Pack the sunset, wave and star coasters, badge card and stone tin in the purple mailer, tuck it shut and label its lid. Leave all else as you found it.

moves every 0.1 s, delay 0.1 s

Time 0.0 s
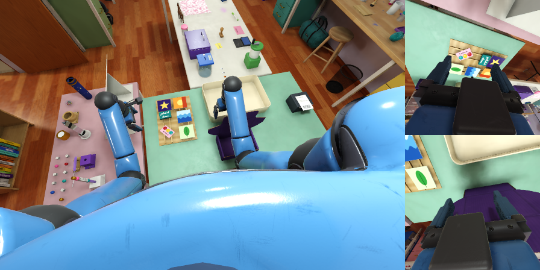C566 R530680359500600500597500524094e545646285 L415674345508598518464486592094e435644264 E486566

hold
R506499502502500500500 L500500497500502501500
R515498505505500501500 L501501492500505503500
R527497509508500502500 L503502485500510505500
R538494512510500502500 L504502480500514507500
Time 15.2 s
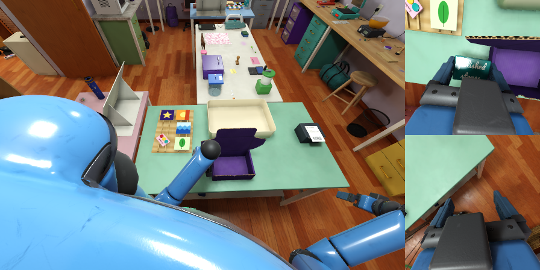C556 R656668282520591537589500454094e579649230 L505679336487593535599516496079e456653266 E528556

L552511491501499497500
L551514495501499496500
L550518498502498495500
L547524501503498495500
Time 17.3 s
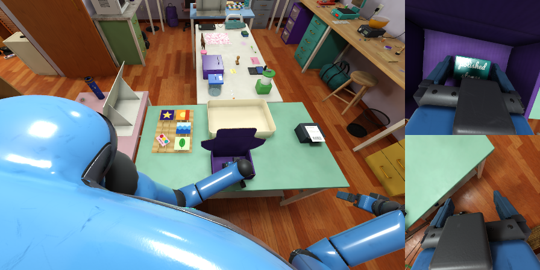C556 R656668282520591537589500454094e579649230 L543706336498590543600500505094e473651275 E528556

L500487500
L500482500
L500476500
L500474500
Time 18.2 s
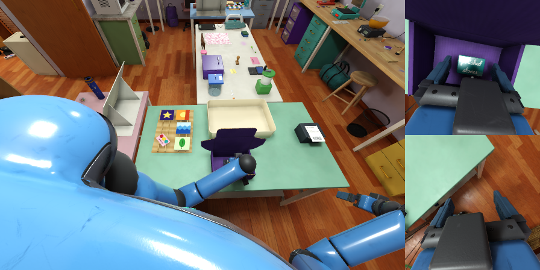C556 R656668282520591537589500454094e579649230 L543694336498590543600500505094e473651275 E528556

L496475500500503499500
L488463500500504498500
L480456500500505498500
L471456500499505498500
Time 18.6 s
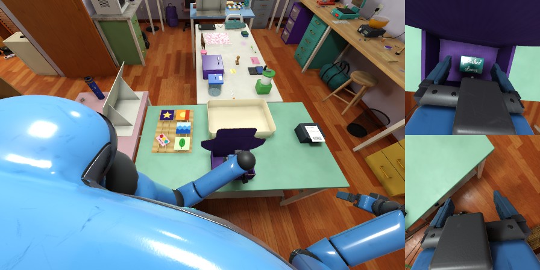C556 R656668282520591537589500454094e578649230 L539681336503590543600497499089e469652274 E528556

L464460502499504498500
L459466505500503499500
L456470507501503499500
L453475511501502499500
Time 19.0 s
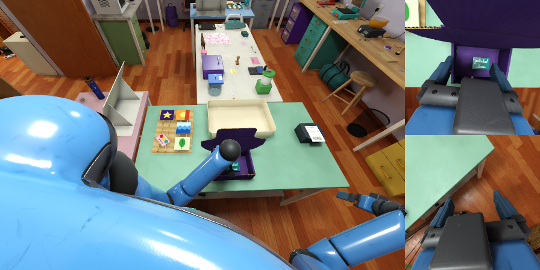C556 R656668282520591538589500454094e579649230 L523664337508590542600494493088e462653271 E528556

L451480515501502499500
L451485519
L451489523501501500500
L453495528501501500500
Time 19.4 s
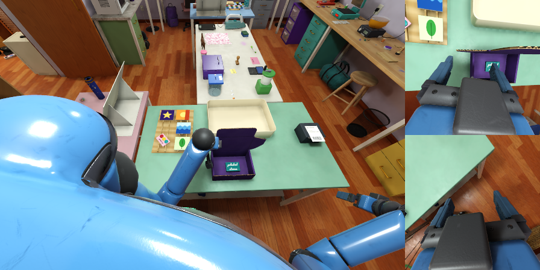C556 R656668282520591538589500454094e579649230 L502656344512590542599492489088e458653268 E528556

L456500532501500500500
L459505537
L462509540502499500500
L466513543
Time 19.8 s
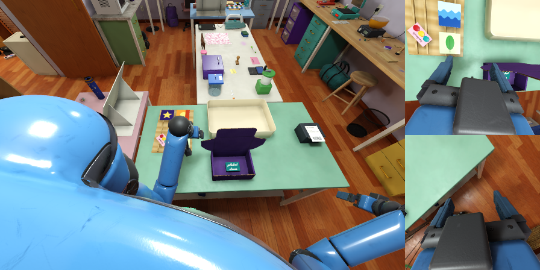C556 R656668282520591538589500454094e579649230 L483657358513589543599491489088e459653272 E528556

L470516545502499501500
L475519547502498501500
L479521548502498501500
L483523548503498501500
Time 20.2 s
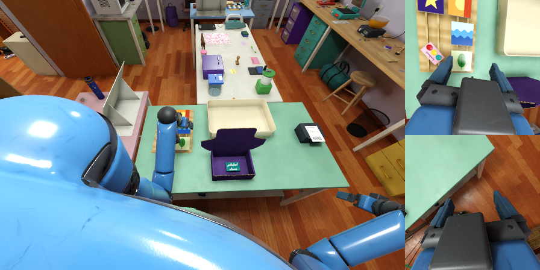C556 R656668282520591538589500454094e579649230 L471664378512588546599492490088e459651283 E528556

L486524548503498501505
L488525549502497501500
L491526549502497501500
L493527548502498501500
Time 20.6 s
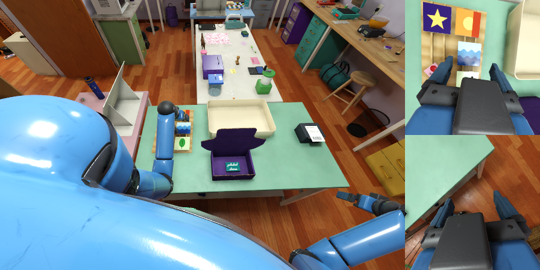C556 R656668282520591538589500454094e579649230 L465675399509587548600493493088e459648296 E528556

L494528548502498501500
L496528548502497501500
L498528546502497501500
L500524540502498501500
